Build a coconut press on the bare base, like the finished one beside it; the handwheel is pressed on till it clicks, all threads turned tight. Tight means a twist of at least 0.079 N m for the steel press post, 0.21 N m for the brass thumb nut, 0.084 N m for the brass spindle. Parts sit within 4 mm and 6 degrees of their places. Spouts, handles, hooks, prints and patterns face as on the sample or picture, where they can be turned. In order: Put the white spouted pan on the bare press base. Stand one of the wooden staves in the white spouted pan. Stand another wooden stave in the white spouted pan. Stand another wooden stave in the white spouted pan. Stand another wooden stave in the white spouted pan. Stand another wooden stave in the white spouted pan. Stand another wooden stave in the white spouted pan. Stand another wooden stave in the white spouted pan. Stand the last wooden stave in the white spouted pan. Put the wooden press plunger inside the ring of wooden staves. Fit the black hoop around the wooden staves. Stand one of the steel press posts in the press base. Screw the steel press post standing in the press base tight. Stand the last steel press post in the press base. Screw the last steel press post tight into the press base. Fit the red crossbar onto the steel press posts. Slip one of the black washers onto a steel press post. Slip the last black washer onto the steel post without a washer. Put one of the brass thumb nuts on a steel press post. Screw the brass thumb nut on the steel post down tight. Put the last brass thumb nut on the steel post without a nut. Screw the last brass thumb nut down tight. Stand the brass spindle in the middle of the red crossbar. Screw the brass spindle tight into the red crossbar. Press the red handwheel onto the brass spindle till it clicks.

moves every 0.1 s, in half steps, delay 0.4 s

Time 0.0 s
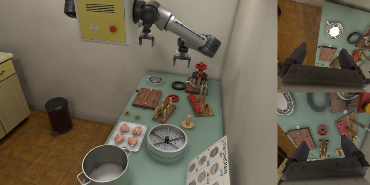C533 R577672607500600500596500473094e597606530 L514656672500600500596500472094e434606653

hold
R499496508508500501500
R500492521521498500500
R500490527533498501500
R499488530535498501500
R498486531535498501500
R496484532537498500500
R497484527537496497500
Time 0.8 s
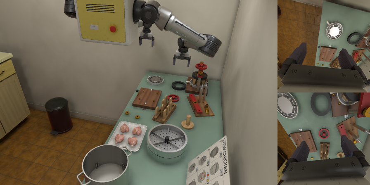C533 R577671611500599514596504474094e597604528 L514656672500600500596500472094e434606653

R497484524537496497500
R494484524536496498500
R493484522536496495500
R493484519537498494500
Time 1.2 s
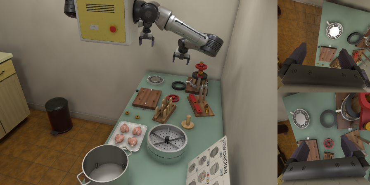C533 R577667618500591540597510478094e597602523 L514656672500600500596500472094e434606653

R490482516536498495500
R489480512534498494500
R488480508535498491500
R486480502536500490500
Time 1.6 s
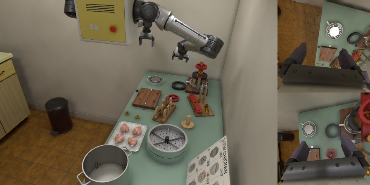C533 R575664622501577564598512484094e595603517 L514656672500600500596500472094e434606653

R486478499536502490500
R483476493536502490500
R481474487535502488500
R477472480533504490500
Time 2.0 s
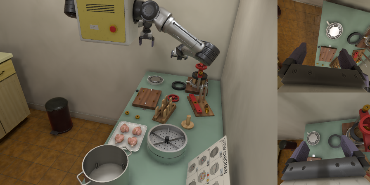C533 R573659624504557582599510488094e586612509 L514656672500600500596500472094e434606653

R475468474533506490500
R473462466535506488500
R472458458535506488500
R471454448535506491500
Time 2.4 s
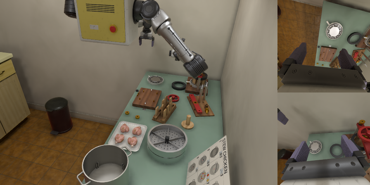C533 R568653622509533594599505489094e568625498 L514656672500600500596500472094e434606653

R469448443535504491500
R466440437535500491500
R464434431535498491500
R464428428536494493500
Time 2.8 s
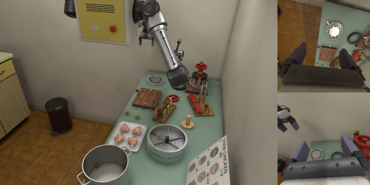C533 R562644613515507599599501485094e542632487 L514656672500600500596500472094e434606653

R464424428536490493500
R467420428535488491500
R469422431533484490500e460460466
R474430443527484492500e476466473
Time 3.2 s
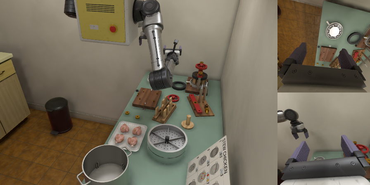C533 R555630598513481597599498486094e522628476 L514656672500600500596500472094e434606653

R482446458522486494500e490474479
R488462471516490497500e497482487
R493474482511494498500
R495486491507496499500
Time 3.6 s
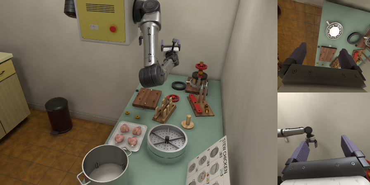C533 R548613583502458591600493495094e513619468 L514656672500600500596500472094e434606653

hold
hold
hold
B500500498
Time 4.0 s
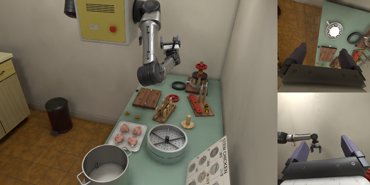C533 R546607578496451587600491500094e512616466 L514656672500600500596500472094e434606653

B500500493
B499500485
B498500477
B498500470
B498500463
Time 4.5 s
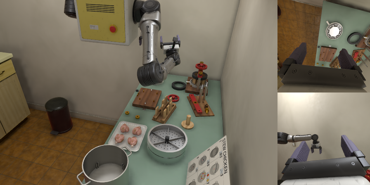C533 R546607577496450587600491499094e511616465 L515656672500600500596500471094e435606653

B498500457
B497500451
B497499444
B496499438
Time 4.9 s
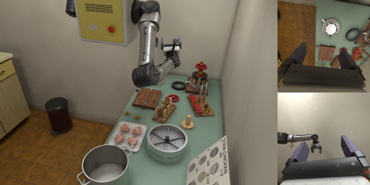C533 R548607568504450587599491490094e503616460 L525656665500600500593500463094e444606654

B496500434
B496499431
B496498427
B495498423
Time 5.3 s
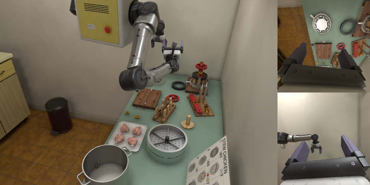C533 R550607551519451585596491474094e487616452 L543656650500600500585500448094e462606652

B495498421
R500500500 B495497419
B495497418
B495497417
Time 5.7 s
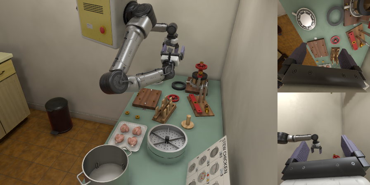C533 R547607528537451579588491453094e464616445 L563656626500600500571500430094e484606646

B496496418
B496496419
B496496420
B496496423
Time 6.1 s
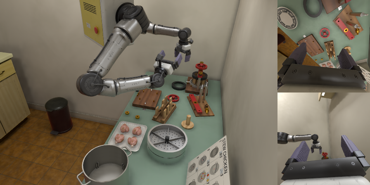C533 R539607503556451567573491433094e438616443 L579656594500600500552500414094e507606633

B497496425
B498496429
B498497434
B498497439
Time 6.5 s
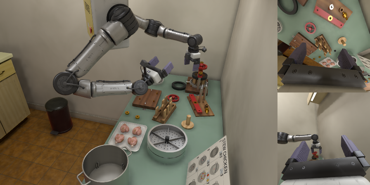C533 R526607480570451551555491417094e413616447 L587656559500600500529500404094e527606615

B499497444
B499497449
B499498455
B499498462
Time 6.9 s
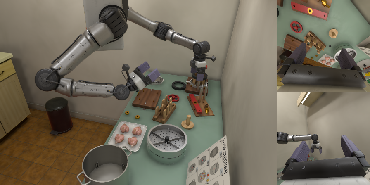C533 R511607465579451536536491407094e394616456 L587656530500600500509500400094e540606596

B499498469
B500499476
B500499484
B500499491
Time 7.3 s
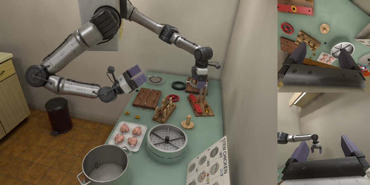C533 R500607456583451524523491403094e383616463 L584656510500600500495500400094e547606582

hold
hold
hold
hold
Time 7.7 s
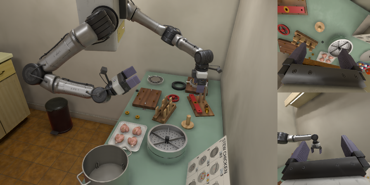C533 R495607453585451520518491402094e379616467 L582656502500600500490500401094e549606576

hold
R500504500 L500504500
R500516500e500516500 L500516500e500516500
R500532500e500534500 L500532500e500534500
R500544500e500544500 L498544501e500544500
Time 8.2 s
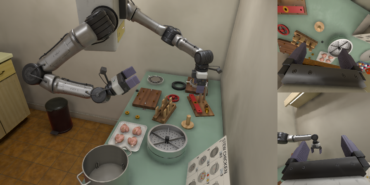C533 R495607453585450520518491402094e379616467 L582656502500600500489500401094e549606577

R500550500e501544502 L500550500e499544498
R500548500e501542502 L500548500e499542498
R500540500e500540500 L500542500e499540498
R500534500e499538498 L500534500e500538500
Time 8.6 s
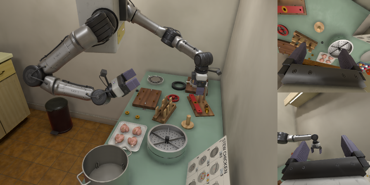C533 R495613453585451520518491402094e379622467 L582661502500600500489500401094e549612576

R500522500e497532497 L500522500e504530502
hold
hold
hold
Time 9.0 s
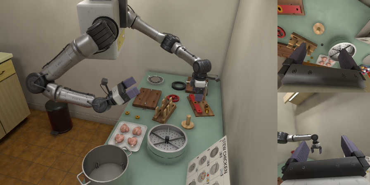C533 R495623453585450520518491402094e379631467 L582671502500600500490500401094e548621576

hold
hold
L493518522500498503500
L484534549501496507500
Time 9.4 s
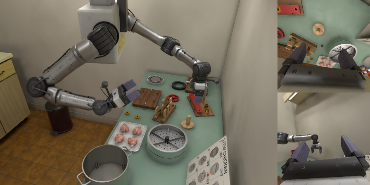C533 R495624453585450520518491402094e379633467 L582673502500600500489500401094e549623577

L473538576502496511500
L470532590500496516500
L468528600502494517500
L466524601502492517500
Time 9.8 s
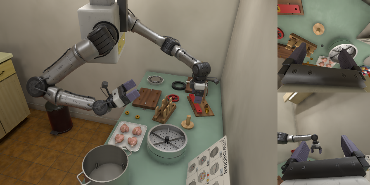C533 R495624453585450520518491402094e379633467 L581676505498600500491500400094e548626581

L465522600502494517500e481516594
L465522600502494517500e478510591
L466520601500494518500
L466520601499494517500
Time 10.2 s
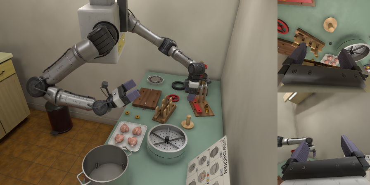C533 R495624453585451520518491402094e379633467 L574682525487599501495500400094e545632601

L468520600500494516500
L466520598502492517500
L466520598500492518500
L465520600499494517500
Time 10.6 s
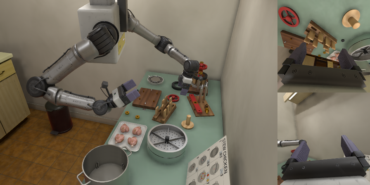C533 R495624453585451520518491402094e379633467 L567687547475597500499500400094e539635622

L466522601499494517500
L466522598499494517500
L466522598499494517500e462480563
L468522600500494516500
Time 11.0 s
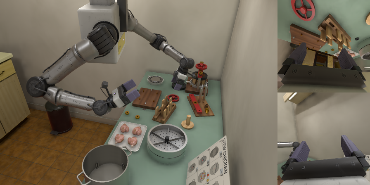C533 R495624453585451520518491402094e379633467 L559691569463593498505500400094e530634639

L468524600500494516500
L468528597499494517500
L468530597498494515500
L468530597498494515500
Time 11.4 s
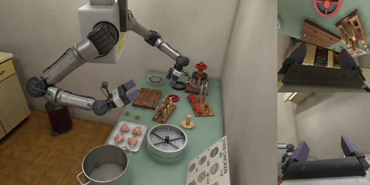C533 R495624453585451520518491402094e379633467 L552696591452587495509500400094e521631653

L466534596498494515500
L468540591498494515500
L470550587499494514500
L473556579499494514460
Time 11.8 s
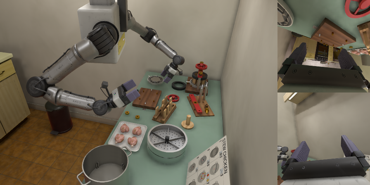C533 R495624453585451520518491402094e379633467 L544702613442581491514500401094e512628662

L480562557498496510460
L488560535500500506460
L496538514
L500512503502500499500
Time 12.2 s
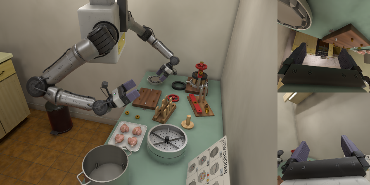C533 R495624453585451520518491402094e379633467 L538712633433573487519500402094e508630663

L501500502502500499460
L500500500500500500460
L502500499500500500460
L502500499500500500460
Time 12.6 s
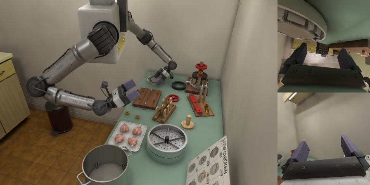C533 R495624453585451520518491402094e379633467 L535722640430570486520500402083e509634660

L500500500500500500461
hold
hold
hold
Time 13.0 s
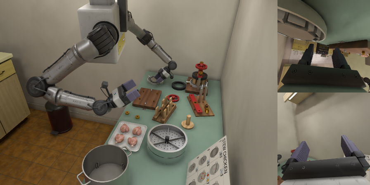C533 R495624453585450520518491402094e379633467 L535722640430570486520500402047e509634659

hold
hold
L500504500
L500510500
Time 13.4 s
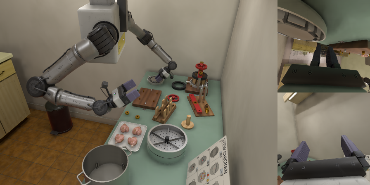C533 R495624453585450520518491402094e379633467 L535722640430570486520500402012e509634660

L500512500
L498512501
L498510501
L500510500
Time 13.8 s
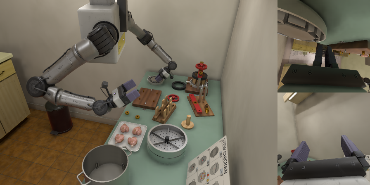C533 R495624453585450520518491402094e379633467 L535723640430570486520500402012e509635659

L500512500
L500512500
L499512498
L500500500
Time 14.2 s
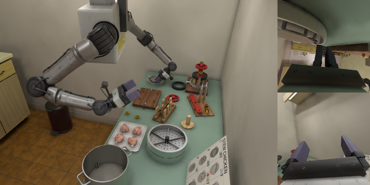C533 R495624453585450520518491402094e379633467 L535725640430570486520500402012e509636657

L499500498
hold
hold
hold
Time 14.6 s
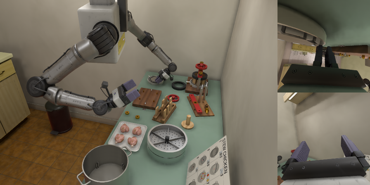C533 R495625453585450520518491402094e379633467 L535726640430570486520501402012e510637656

hold
L500502500
L500508500
L500512500
L499500498
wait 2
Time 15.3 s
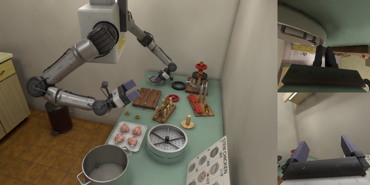C533 R495624453585450520518491402094e379633467 L535726640430570486520500402012e510637656

hold
hold
hold
hold
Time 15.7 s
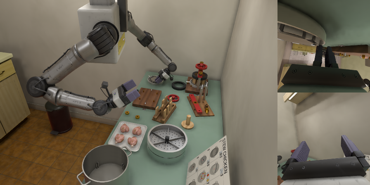C533 R495625453585450520518491402094e379633467 L535726640430570486520500402012e509637657

L503500500
hold
L503506500
L502510499
L500512497
L500510500
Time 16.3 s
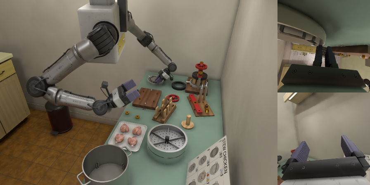C533 R495624453585450520518491402094e379633467 L535726640430570486520500402012e510637657

L498506501
hold
hold
hold
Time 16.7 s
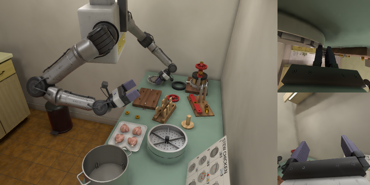C533 R495624453585450520518491402094e379633467 L536728640430570486520500402012e510638655

L500500500502500499488
hold
hold
hold
hold
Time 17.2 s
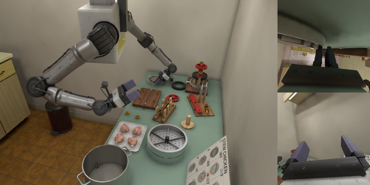C533 R495624453585450520518491402094e379633467 L536728640431571486520500402012e510638655

hold
hold
hold
L502480499
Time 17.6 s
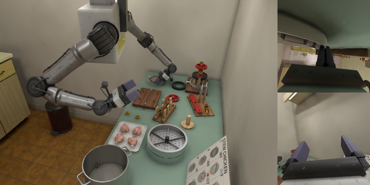C533 R495624453585450520518491402094e379633467 L535728640431571486520501402003e510638655

L501458492500498500500
L498442473500490500500
L495434449501482502500
L492442424504478502500
L491456410504474502500
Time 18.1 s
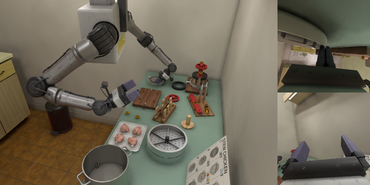C533 R495624453585451520518491402094e379633467 L535724639431571485521499402003e509636658

L490468403503470503500
L491476402504470502500e497506497
L489486399501470502500e499510493
L490494421501476502500
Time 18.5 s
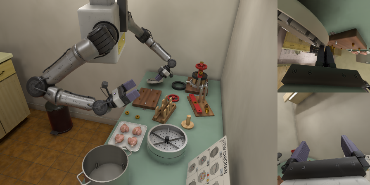C533 R495624453585450520518491402094e379633467 L534713623435571475536500407005e505632664

L495498464
hold
L501500502
hold
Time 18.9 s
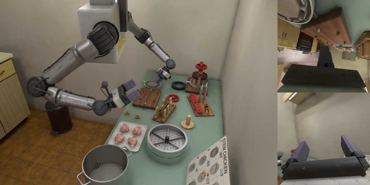C533 R495624453585450520518491402094e379633467 L531709603440571464554503416000e504633663

hold
L502510517500504500500
L500522537499508498500
L500534558497514500500
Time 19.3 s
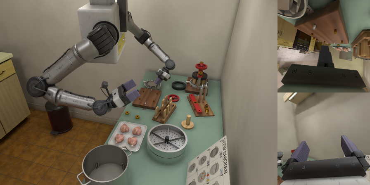C533 R495624453585450520518491402094e379633467 L531709602440571463555503417000e504634663

L502542575497518500512
L503544561496514498500
L500546537497508500500
L499532514500504500500
